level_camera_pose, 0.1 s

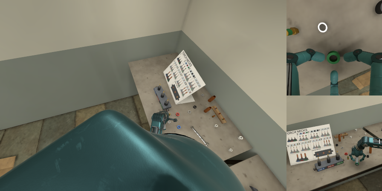R 140 813 248, 0 100 0, -71 0 -71, 47, tips 0 -32 136, 27 16 136, -28 16 136. Base. Camera 834, 0 85 53, 100 0 0
R535703312500600500429500429047t500500500i500500500m500500500 B500500500

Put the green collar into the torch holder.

R535707312500600500429500429044t500502500i498499500m502499500
